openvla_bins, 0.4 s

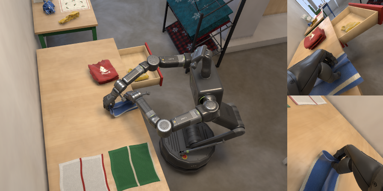R -243 95 1896, 2 59 81, -91 35 -23, 0, tips 17 43 122, 23 57 125, 4 54 124, -13 50 122, -28 52 110. L -92 43 1979, -7 60 80, 40 75 -53, 30, tips 15 -25 124, 21 -69 126, 4 -69 125, -13 -69 122, -27 -72 110. Base. Camera 2383, 6 -62 -78

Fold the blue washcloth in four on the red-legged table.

128 128 128 128 128 128 0 128 128 128 128 128 128 128 128 128 128 128 128 128 128 128 128 128 128 128 128 128 105 128 132 127 128 124 127 128 123 128 128 124 128 128 125 128 128 128 128
